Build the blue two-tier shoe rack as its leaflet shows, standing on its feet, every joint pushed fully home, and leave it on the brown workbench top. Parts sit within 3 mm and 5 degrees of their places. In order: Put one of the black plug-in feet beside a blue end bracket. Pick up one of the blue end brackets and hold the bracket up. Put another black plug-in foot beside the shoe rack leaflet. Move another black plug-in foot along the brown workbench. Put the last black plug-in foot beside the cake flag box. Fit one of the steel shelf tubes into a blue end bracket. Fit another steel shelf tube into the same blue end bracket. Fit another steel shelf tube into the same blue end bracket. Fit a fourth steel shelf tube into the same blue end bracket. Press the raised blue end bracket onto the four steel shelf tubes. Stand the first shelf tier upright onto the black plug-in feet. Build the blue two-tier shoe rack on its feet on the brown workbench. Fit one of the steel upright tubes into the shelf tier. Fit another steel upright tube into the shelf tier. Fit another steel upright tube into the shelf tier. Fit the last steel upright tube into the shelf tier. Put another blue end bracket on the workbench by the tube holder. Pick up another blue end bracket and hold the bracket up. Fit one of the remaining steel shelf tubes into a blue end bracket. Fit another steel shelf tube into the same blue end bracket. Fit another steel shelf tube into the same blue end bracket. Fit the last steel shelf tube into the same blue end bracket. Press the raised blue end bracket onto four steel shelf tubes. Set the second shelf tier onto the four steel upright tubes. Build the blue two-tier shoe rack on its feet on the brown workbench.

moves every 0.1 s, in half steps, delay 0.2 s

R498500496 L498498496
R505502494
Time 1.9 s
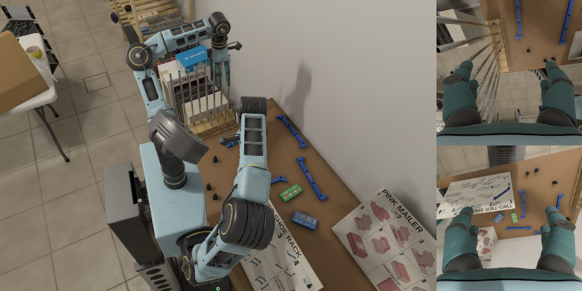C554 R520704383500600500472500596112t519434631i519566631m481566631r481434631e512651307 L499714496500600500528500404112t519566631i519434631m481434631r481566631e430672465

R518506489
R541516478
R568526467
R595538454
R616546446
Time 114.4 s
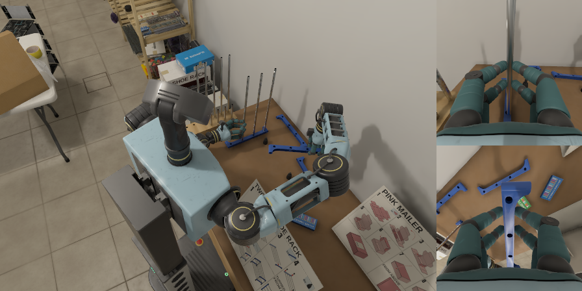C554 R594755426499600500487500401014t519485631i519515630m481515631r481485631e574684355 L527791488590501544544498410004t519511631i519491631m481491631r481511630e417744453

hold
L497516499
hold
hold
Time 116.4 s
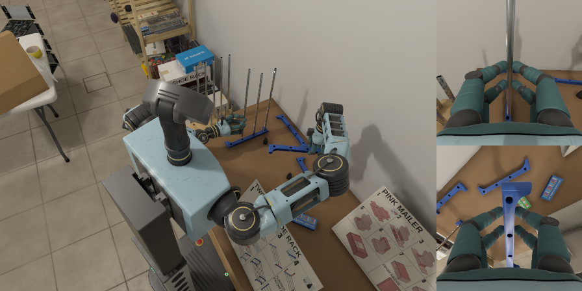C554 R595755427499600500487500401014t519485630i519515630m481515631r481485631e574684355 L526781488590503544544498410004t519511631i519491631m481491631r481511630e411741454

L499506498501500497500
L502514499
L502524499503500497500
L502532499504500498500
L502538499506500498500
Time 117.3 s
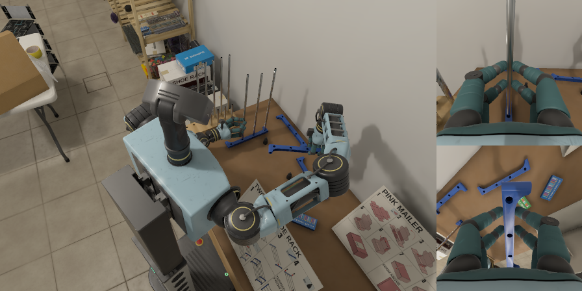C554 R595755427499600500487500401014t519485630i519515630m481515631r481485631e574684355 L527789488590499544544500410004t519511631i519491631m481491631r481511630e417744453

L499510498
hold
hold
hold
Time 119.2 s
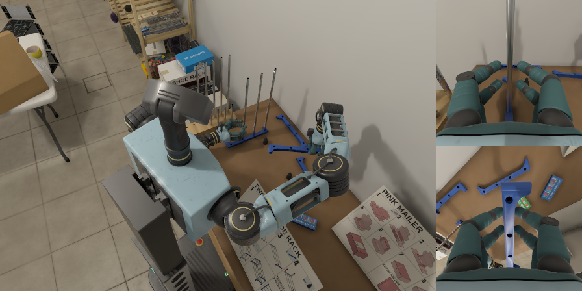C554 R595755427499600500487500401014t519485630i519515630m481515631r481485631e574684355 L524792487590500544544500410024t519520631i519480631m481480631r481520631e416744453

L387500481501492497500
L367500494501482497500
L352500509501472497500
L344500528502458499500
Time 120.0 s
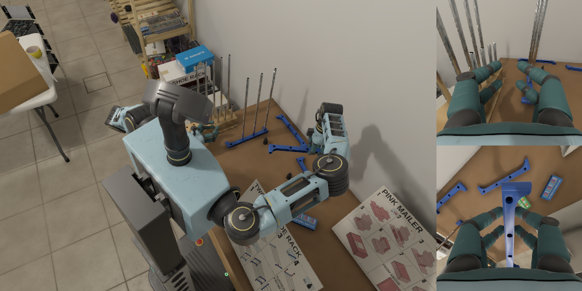C554 R594755427499600500487500401014t519485630i519515630m481515631r481485631e574684355 L486792489576499565565500424024t519520631i519480631m481480631r481520631e395733450

L444500577501466502500
L479500572500478500500
L505498561500488500500
L515498544
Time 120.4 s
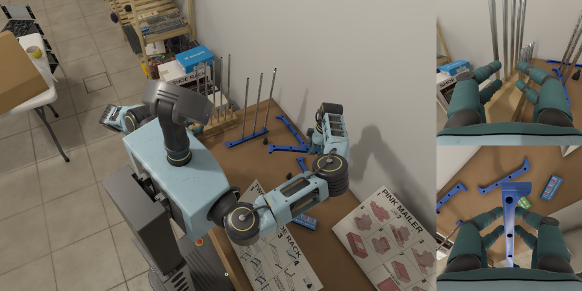C554 R595755427499600500487500401014t519485630i519515630m481515631r481485631e574684355 L471793501559500581581500441024t519520631i519480631m481480631r481520631e394732450

L514498529
L508498514
hold
hold
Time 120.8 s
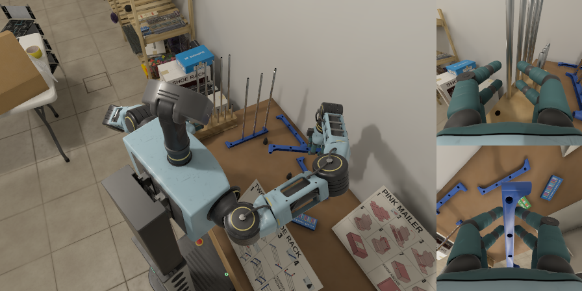C554 R595755427499600500487499401014t519485630i519515630m481515631r481485631e574684355 L473793509556500583583500444024t519520631i519480631m481480631r481520631e396733451

hold
Lt500495500i500505500m500505500r500496501
hold
Lt500495500i500505500m500505500r500496500
L499498498t500495500i500505500m500505500r500495500
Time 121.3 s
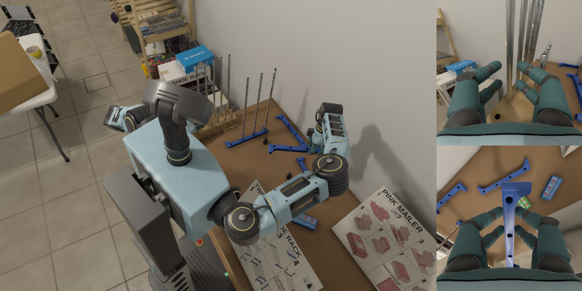C554 R595755427499600500487500401014t519485630i519515630m481515631r481485631e574684355 L473793510556500583583500444020t519518631i519482631m481482631r481518631e396733451

Lt500495500i500505500m500505500r500494500
Lt500495500i500505500m500505500
Lt500495500i500506500m500505500r500495500
Lt500500499i500501500m500501500
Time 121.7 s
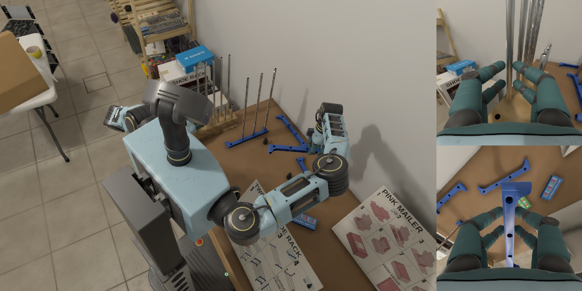C554 R595755427499600500487499401014t519485630i519515630m481515631r481485631e574684355 L473793510556500583583500444008t519512631i519487631m481487631r481513631e396733451

Lt500495497i500508496m500508496r500492496
Lt500490495i500515492m500515493r500485493
L499496498t500487494i500520489m500520490r500481490
L501488497i500519490
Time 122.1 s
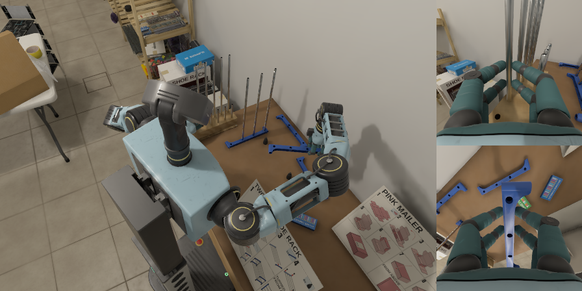C554 R595755427499600500487500401014t519485630i519515630m481515631r481485631e574684355 L473793510556500583583500444005t519511631i519489631m481489631r481511631e396733451

L501476497i500519491
L501458497
L498440496t500488495
L501422491500502500500
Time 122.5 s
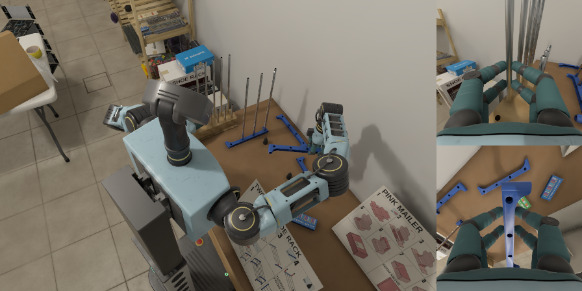C554 R595755427499600500487499401014t519485630i519515630m481515631r481485631e574684355 L474791510556500583583500444004t519510630i519490631m481490631r481510631e395731452

L504414483
L515422463498504501500
L528436444497506499500
L548460425497506499500
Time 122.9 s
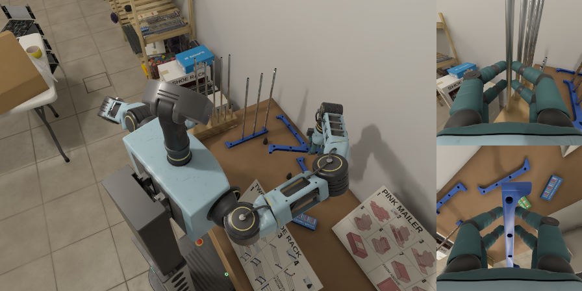C554 R594755427499600500487499401014t519485630i519515630m481515631r481485631e574684355 L474779508556500583583500444004t519510630i519490631m481490631r481510631e391721456

L566482415497506499500
Rt500504499i499492498m499491497r499508497 L584500412500504500500
L596512415
L608520423502500499500
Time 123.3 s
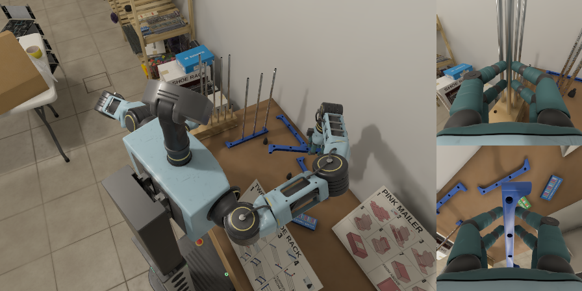C554 R595755427499600500487499401014t519485630i519515630m481515631r481485631e574684355 L482773497558502581581499442004t519510630i519490631m481490631r481510631e392724454

L614526431502498499500
L610528442502496499500
L599526453503498501500
L578522464503498501500
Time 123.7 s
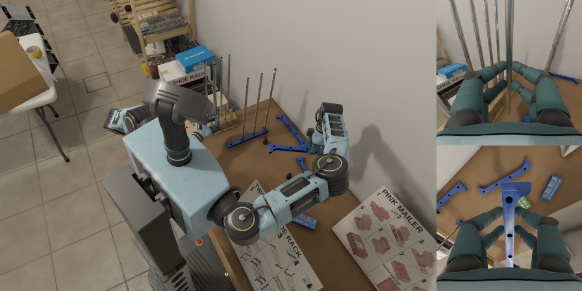C554 R595755427499600500487500401014t519485631i519515631m481515631r481485631e574684355 L498777485557501582582499443004t519510630i519490631m481490631r481510631e401742445

L557516475
L533510486
L515504494500500500500
hold
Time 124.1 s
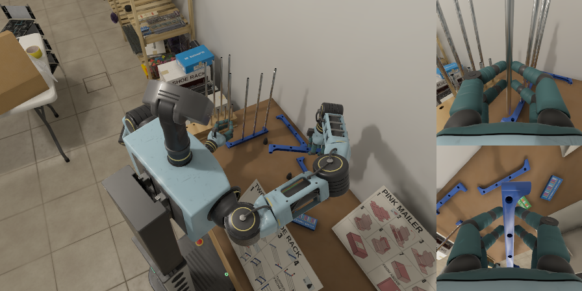C554 R595755427499600500487500401014t519485631i519515631m481515631r481485631e574684355 L511780480556500583583500444004t519510630i519490631m481490631r481510631e411750440

L499500498
hold
hold
L499506498
L500514500
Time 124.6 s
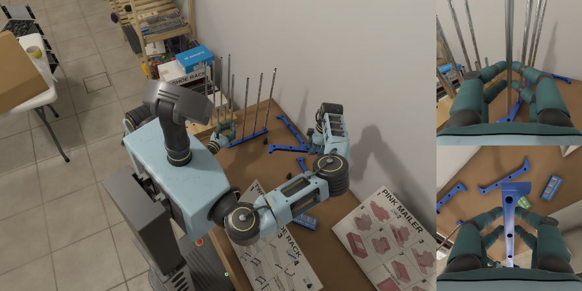C554 R595755427499600500487500401014t519485631i519515631m481515631r481485631e574684355 L512781480556500583583500444004t519510630i519490631m481490631r481510631e411751440

L502526499
L503536501
L503542501
L501542502
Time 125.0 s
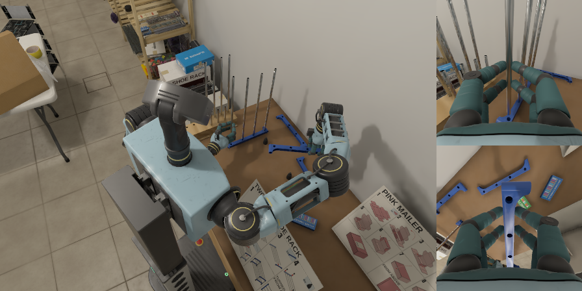C554 R595755427499600500487500401014t519485631i519515631m481515631r481485631e574684355 L513785480556500583583500444004t519510630i519490631m481490631r481510631e413752439

L500536500
L499528498
L499518498
L499512498
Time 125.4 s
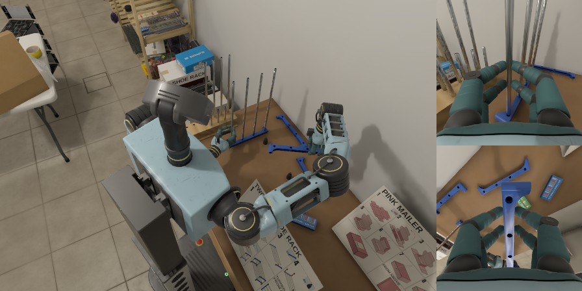C554 R595755427499600500487500401014t519485631i519515631m481515631r481485631e574684355 L513791480556500583583500444004t519510630i519490631m481490631r481510631e416753438

hold
hold
hold
hold
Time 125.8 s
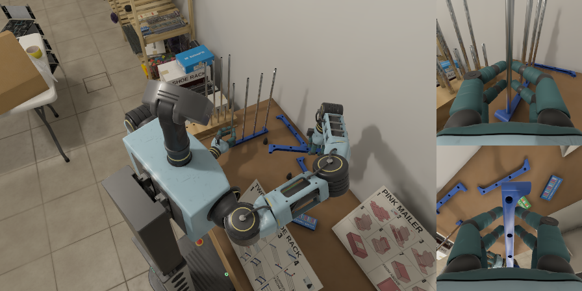C554 R595755427499600500487500401014t519485631i519515631m481515631r481485631e574684355 L513792480556500583583500444005t519510630i519489631m481489631r481510631e416753437

Lt500494498i500510496m500510496r500491496
Lt500501500i500501500m500499500r500499500
Lt500502500i500498500m500498500r500502500
Lt500504500i500496500m500496500r500504500
Lt500510500i500490499m500490499r500511499
Lt500514500i500485499m500486499r500515499
Li500489500m500489500r500512500
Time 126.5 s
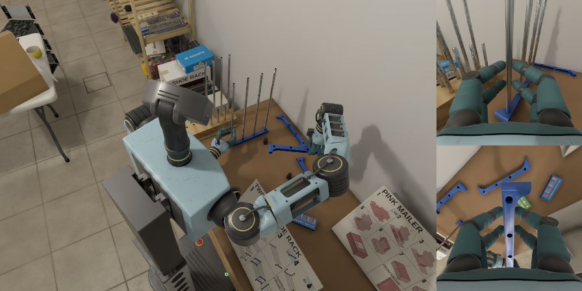C554 R595755427499600500487500401014t519485631i519515631m481515631r481485631e574684355 L513792480556500583583500444014t519515631i519485631m481484631r481515631e416753437

Lm500494500r500506500
hold
hold
R503498501504500498500 L496498495
R509496505509498496500 L491498489
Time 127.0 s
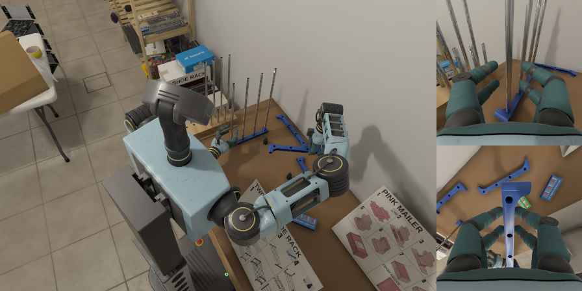C554 R595755427499600500487500401014t519485631i519515631m481515631r481485631e574684355 L513792480556500583583500444036t519526631i519474631m481474631r481525631e416753437

R520492511519494489500 L485498476
R532486519530490485500 L481496460500502500500
R545482529543484477500 L489484448498508496500
R555478537554480473500 L504470444494518492500
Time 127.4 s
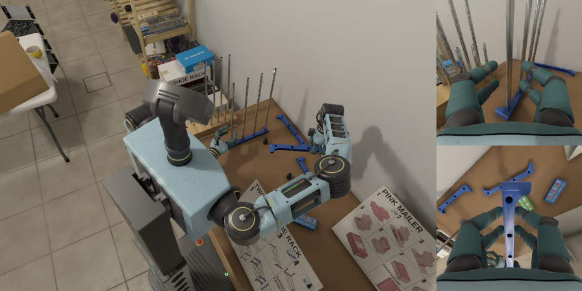C554 R599754430505599511491511401014t519485631i519515631m481515631r481485631e575683352 L511792476556500583583500444036t519526631i519474631m481474631r481525631e414753437

R559476542560476468500 L531450445490528487500
R558472545564472466500 L563430453487540484500
R549468542566470465500 L590412461486548482500
R541464539566470465500 L605398466483552481500e516476558
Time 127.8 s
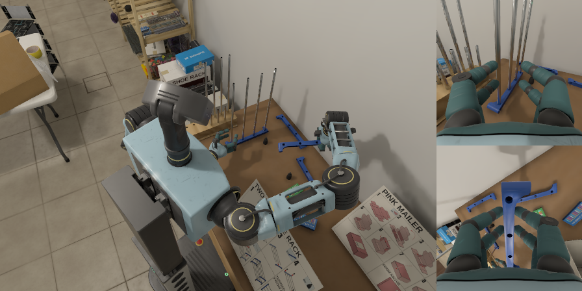C554 R607751436517591539506538408014t519485631i519515631m481515631r481485631e579684343 L515786469566501575575493434036t519526631i519474631m481474631r481526631e411751438

R529458531565468463500 L610388468484556483500e524476561
R515456524565466463500 L609384466485558485500e529474562
R502452514563466464500 L605380461486558487500e534474559
R488450507562464467500 L599378457486560488500
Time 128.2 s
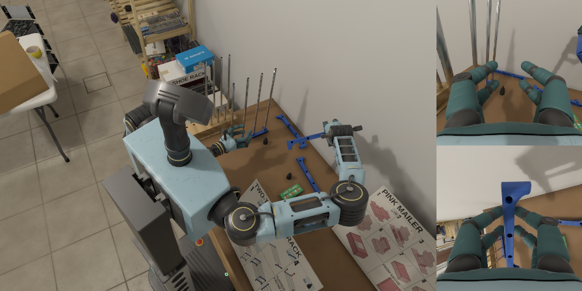C554 R613744443522567571531564430014t519485631i519515631m481515631r481485631e581688332 L533769463585500553552479417036t519526631i519474631m481474631r481526631e414748447

R478452501558464468500e501558443 L588382456490558491500
R471456493554468473500e495604437 L574390455491554495500
R468458487548472475500e480648439 L562400456494550496500e549444573
R466456476546472476500 L556402454495552498500e554420581
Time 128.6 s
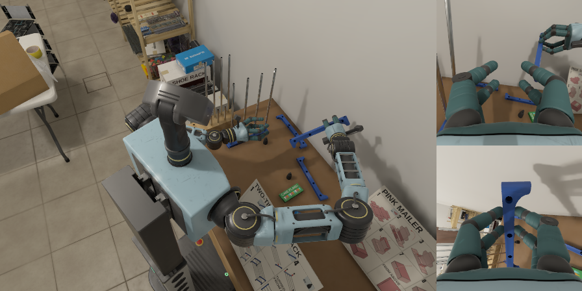C554 R610736445515538591554574461014t519485631i519515631m481515631r481485631e582696323 L549751456597498524523471407036t519526631i519474631m481474631r481526631e420743457

R457454462550470474500 L555398446496556502500e562400589
R448452446555466472500 L551392441498562505500e563386586
R438452431562464471500 L540390437500564511500e564374577
R429454417566462472500 L530394433502566514500
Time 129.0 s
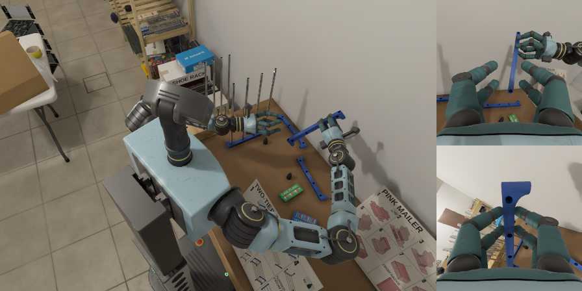C554 R603729442501512599568573490014t519485631i519515631m481515631r481485631e575722315 L558735447600498495494469405036t519526631i519474631m481474631r481526631e430729470

R419458404567460473500 L517402434506566519500
R411462390565458474500 L504414433512566523500
R405468380564458477500 L490428437516564528500
R403472376561458480500 L478446440522562532500
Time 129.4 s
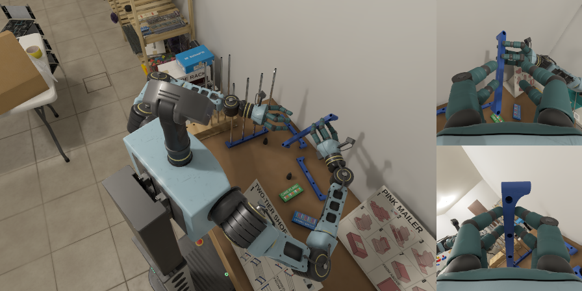C554 R590721428479480596576558529014t519485631i519515631m481515631r481485631e561741310 L562720435591507460464469412036t519526631i519474631m481474631r481526631e439708479

R409478380556460483500 L467468443526558535500
R422484394546466487500 L458490448531554537500
R440492417535474491500e460526493 L457510455533546536500
R459496439524482496500e467524503 L462520462531538532500
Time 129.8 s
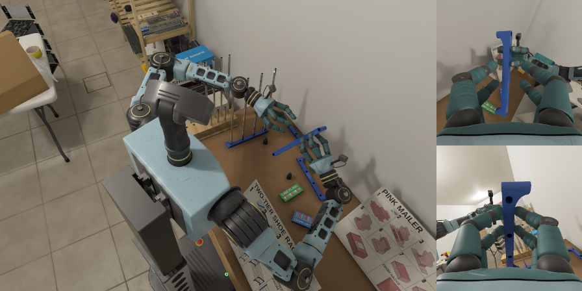C554 R574717408455456578571535561014t519485631i519515631m481515631r481485631e551747306 L556714424567531433440471426036t519526631i519474631m481474631r481526631e445690480

R502500495500500500500e503500503 L502498495500498500500
R506500499498502501500
hold
hold
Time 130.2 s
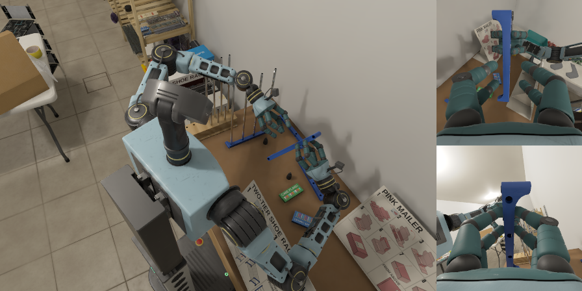C554 R572716406454454576571533563014t519485631i519515631m481515631r481485631e549749306 L555715423564536432438471427036t519526631i519474631m481474631r481526631e447687480

hold
hold
R504500494e508492494
Re515486489
Re520480485
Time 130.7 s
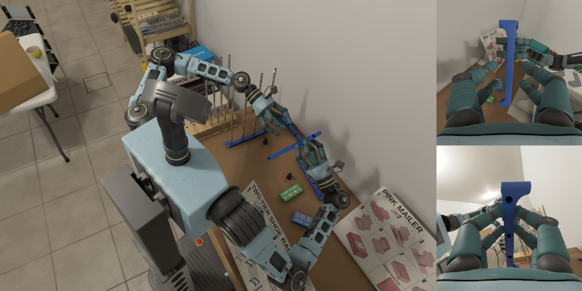C554 R572716406454455576571533562014t519485631i519515631m481515631r481485631e549748305 L555714424565534432439471426036t519526631i519474631m481474631r481526631e447688480

hold
hold
hold
hold
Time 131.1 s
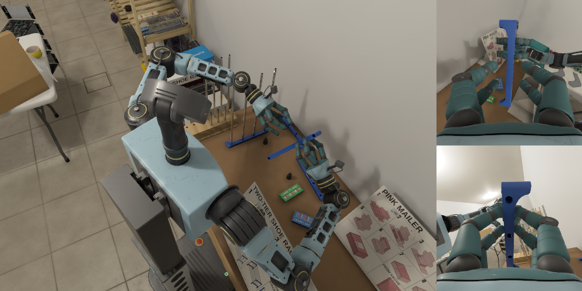C554 R573716406454455576571533562014t519485631i519515631m481515631r481485631e552746303 L556714423565534432439471426036t519526631i519474631m481474631r481526631e447688480

hold
R501494497 L500494496
R501482497e501482502 L501482497e502486499
R501462497e501464502 L501464497e502468499
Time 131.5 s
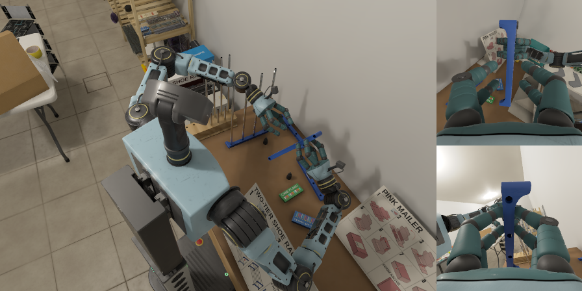C554 R573716406454455576571533562014t519485631i519515631m481515631r481485631e552746303 L556714423565534432439471426036t519526631i519474631m481474631r481526631e447687480

R500444496e501448502 L501444497e502450499
R497434497e503442501 L497434497e502442499
R495434498e503442501 L495434498e502440499
R496438500e502444504 L495438498e502444499
